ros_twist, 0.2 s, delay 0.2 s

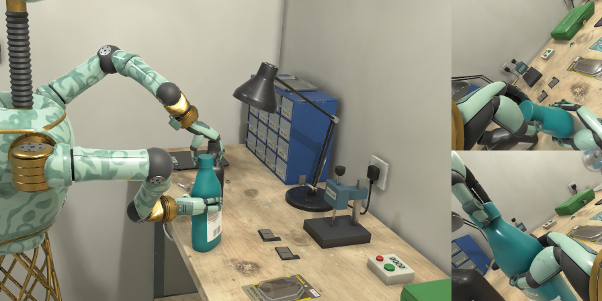R 481 31 139, 60 78 -18, 79 -61 0, 56, tips 12 9 105, 17 79 107, 3 77 106. L 481 32 237, 1 0 -100, -100 2 -1, 34, tips 13 -14 104, 18 -60 105, 3 -60 105. Camera 106 -1180 726, 31 89 -34, 95 -31 6

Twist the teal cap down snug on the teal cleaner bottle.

right_twist: {linear: {x: 0.000, y: 0.000, z: 0.000}, angular: {x: 0.00, y: 0.00, z: 0.00}}
right_gripper: {position: 0.041}
right_thumb: {thumb_x: 0.000, thumb_y: 0.000, thumb_z: 0.000}
right_index: {index_x: 0.000, index_y: 0.000, index_z: 0.000}
right_middle: {middle_x: 0.000, middle_y: 0.000, middle_z: 0.000}
left_twist: {linear: {x: 0.000, y: 0.000, z: 0.000}, angular: {x: 0.00, y: 0.00, z: 0.00}}
left_gripper: {position: 0.016}
left_thumb: {thumb_x: 0.003, thumb_y: -0.009, thumb_z: -0.007}
left_index: {index_x: 0.001, index_y: 0.017, index_z: -0.010}
left_middle: {middle_x: 0.003, middle_y: 0.018, middle_z: -0.007}
